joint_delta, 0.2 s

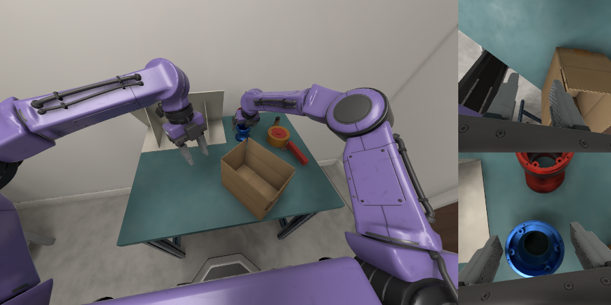R joints 117 14 35 66 -42 -51 -135, 705 -165 71, 40 3 -91, 8 -100 0, 94. L joints 117 31 82 98 -17 -109 -43, 426 44 216, -21 -15 -97, 58 -81 0, 44. Torso joints 641. Base. Head -8 50. Camera 127 -11 573, 64 -9 -77, -14 -99 0

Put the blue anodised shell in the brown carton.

R500500500499500501500501 B500500500
